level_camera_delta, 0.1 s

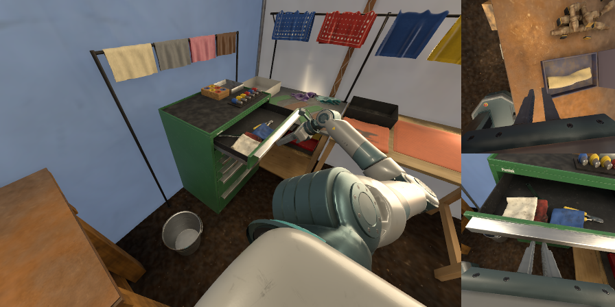R 266 528 673, -51 77 39, 61 0 79, 18. L -639 371 -255, -16 98 13, -77 -21 60, 20. Base. Head -52 42. Camera 592, 0 67 74, 100 0 0

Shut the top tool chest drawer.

R496500504 L500500500500500500500 B500500500 E500500
